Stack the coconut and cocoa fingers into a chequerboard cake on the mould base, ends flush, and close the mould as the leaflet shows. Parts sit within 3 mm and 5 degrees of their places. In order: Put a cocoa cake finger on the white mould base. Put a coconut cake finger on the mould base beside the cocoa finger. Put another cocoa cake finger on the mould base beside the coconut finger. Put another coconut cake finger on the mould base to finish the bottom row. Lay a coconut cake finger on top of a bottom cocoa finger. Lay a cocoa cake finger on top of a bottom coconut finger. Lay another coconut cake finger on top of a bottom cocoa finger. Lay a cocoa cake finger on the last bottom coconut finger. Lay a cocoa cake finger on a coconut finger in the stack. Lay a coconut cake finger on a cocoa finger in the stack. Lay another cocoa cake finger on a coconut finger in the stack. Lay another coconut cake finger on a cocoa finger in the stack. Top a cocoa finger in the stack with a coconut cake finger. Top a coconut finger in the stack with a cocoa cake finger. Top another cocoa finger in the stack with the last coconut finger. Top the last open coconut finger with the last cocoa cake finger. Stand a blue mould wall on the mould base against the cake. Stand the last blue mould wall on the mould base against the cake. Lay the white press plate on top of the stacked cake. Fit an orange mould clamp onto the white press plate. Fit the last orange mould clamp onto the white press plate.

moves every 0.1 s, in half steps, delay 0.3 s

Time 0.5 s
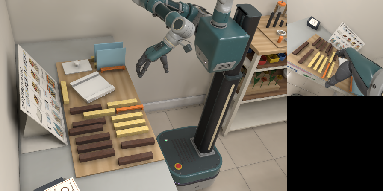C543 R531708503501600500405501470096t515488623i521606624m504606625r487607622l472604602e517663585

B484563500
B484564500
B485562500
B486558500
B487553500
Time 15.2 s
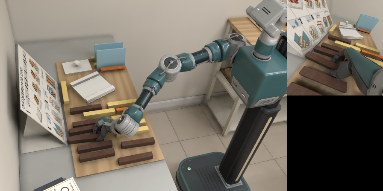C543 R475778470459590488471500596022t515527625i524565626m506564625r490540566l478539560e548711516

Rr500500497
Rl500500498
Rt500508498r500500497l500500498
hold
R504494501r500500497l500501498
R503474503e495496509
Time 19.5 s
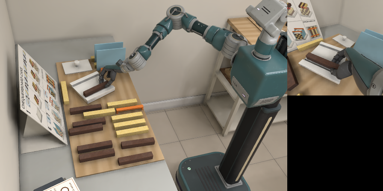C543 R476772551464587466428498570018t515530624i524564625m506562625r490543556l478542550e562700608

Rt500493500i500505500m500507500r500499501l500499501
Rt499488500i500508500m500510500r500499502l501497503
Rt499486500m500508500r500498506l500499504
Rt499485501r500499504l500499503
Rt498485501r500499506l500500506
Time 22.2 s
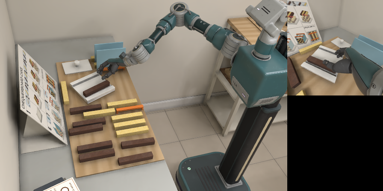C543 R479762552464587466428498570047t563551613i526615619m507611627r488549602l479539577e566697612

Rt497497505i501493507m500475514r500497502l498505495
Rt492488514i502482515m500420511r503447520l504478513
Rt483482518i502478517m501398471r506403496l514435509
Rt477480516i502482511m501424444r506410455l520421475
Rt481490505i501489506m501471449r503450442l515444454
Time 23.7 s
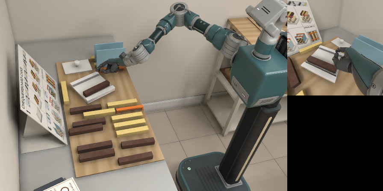C543 R479762552464587466428498570000t533578595i527616619m506540564r490538559l478537556e566697612

Ri500502499
Ri500502499
Ri500502499
Ri500502499
hold
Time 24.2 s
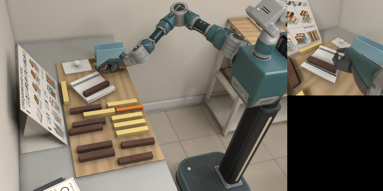C543 R479762552464587466428498570000t533578595i524620617m506540564r490538559l478537555e566697612

hold
R524496505503494497500i500502499
R549494512506486493500e532494526
R572492523509480492500e555496546
R585492529509476490500i501502499e573504555
R594494534512472489500e585512557
R597496539514470489500i500502499e594516555
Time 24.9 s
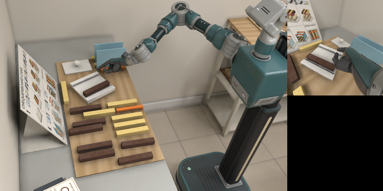C543 R483761554467588466425498566000t533578595i524624615m506540564r490538559l478537555e569697615

R597500545514468489500i500502499e604522551
R593502551514468489500e612526546
R589506558515468492500i500502499e617530535
R584508562515468492500e619530527
R575514572515470492500
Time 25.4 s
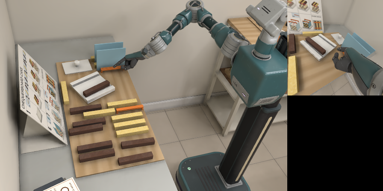C543 R507760564483594470411498546000t533578595i525626614m506540564r490538559l478537555e591700629

R564520579516470494500i500502499
R547526589516468496500
R530530595516468496500i500502499
R513534596518468497500e544494498
R499536594517468499500e519492499
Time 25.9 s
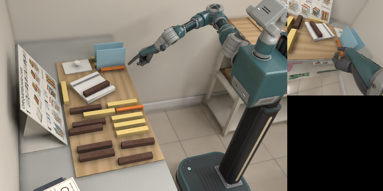C543 R527763582495598480402499520000t533578595i525628612m506540564r490538559l478537555e620706636

R487536588517470499500i500502499e498490501
R479534579516474501500e477492501
R478526560512478501500i500502499e477496501
R484520541508484500500
R490508518
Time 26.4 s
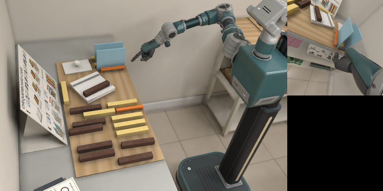C543 R530772607500600493400500493000t533578595i525630610m506540564r490538559l478537555e630704636

Ri501502499
R501498498502500501500
Ri500502499
hold
hold
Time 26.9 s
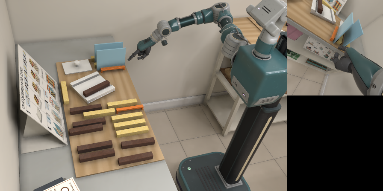C543 R525776617500600499402500481000t533578595i525632609m506540564r490538559l478537555e626703636

Ri500502498
hold
R501500496
R502500494i500501498
Ri500501498
Ri501502498
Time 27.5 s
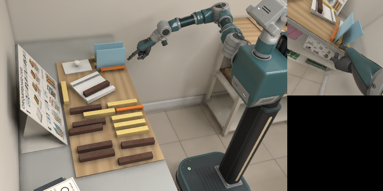C543 R525776617500600500402500481000t533578595i525635606m506540564r490538559l478537555e626703636

Ri501504497
R496500499499498502500i501504496
R470498495498494514500
R439498488495492524500
R420500481496494520500i500503496
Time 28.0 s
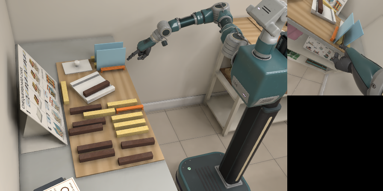C543 R525776616500600500402500481000t533578595i526638603m506540564r490538559l478537555e626703636

R421502477
R440502478
R463502485i500501500
R485500494i500500501
R497498497i500501500
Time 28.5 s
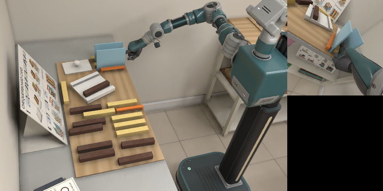C543 R509777613488599497403488477000t533578595i527642598m506540564r490538559l478537555e615703635

Ri500501499
Ri500501498
R503500497i500501498
R503502497i500501498
R503504497i500502498
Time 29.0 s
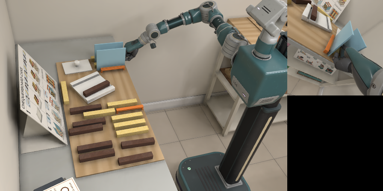C543 R505777612488599497403488477000t533578595i527644597m506540564r490538559l478537555e609702634

R502504499
R502504499
Ri500501498
R503502497i500501498
R503504497
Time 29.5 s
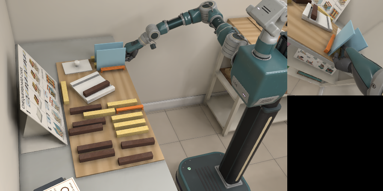C543 R505779612488599497403488477000t533578595i526643597m506540564r490538559l478537555e609702634

R503504497i500502498
R502504499i500502498
R502504499
R503504497i501501498
R503504497i501501498
